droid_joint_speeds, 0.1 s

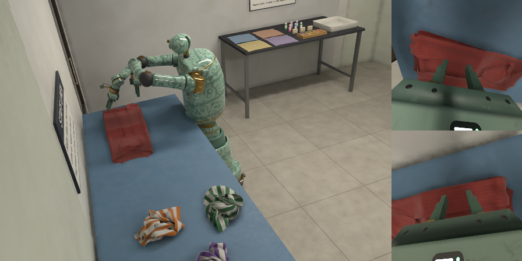R joints 108 6 -102 63 -125 76 -146, 693 -13 947, 50 6 -86, 13 -99 0, 44. L joints 119 9 -93 92 -113 108 -124, 473 -22 1011, 9 2 -100, -12 99 1, 42. Torso joints 249. Base. Camera 405 2222 1986, -12 -85 -51, -98 19 -9

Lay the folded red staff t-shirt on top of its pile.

[-0.01, 0.02, 0.00, 0.00, 0.01, -0.01, -0.01, 0.60, 0.00, -0.03, -0.01, -0.04, 0.00, 0.00, -0.01, 0.62, 0.000, -0.013, 0.108, 0.00]
